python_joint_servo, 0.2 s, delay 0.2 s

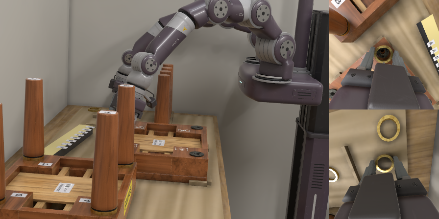R joints -1 63 22 50 0 30 2, 640 -179 875, 26 0 -97, -1 -100 0, 53. L joints 35 45 29 59 -4 22 8, 536 534 960, 31 26 -91, 64 -77 0, 53. Torso joints 785. Base. Camera 344 2016 1391, 4 -97 -22, -100 -5 6
right.servo_j([-0.017, 1.105, 0.379, 0.875, -0.007, 0.515, 0.033])
right.gripper.move(0.053)
left.servo_j([0.619, 0.793, 0.511, 1.032, -0.077, 0.388, 0.136])
left.gripper.move(0.053)
torso.move(0.785)
base.move(0.000, 0.000, 0.000)

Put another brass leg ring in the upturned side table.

right.servo_j([-0.057, 0.931, 0.442, 1.003, 0.013, 0.442, -0.068])
right.gripper.move(0.044)
left.servo_j([0.619, 0.792, 0.511, 1.033, -0.075, 0.388, 0.134])
left.gripper.move(0.044)
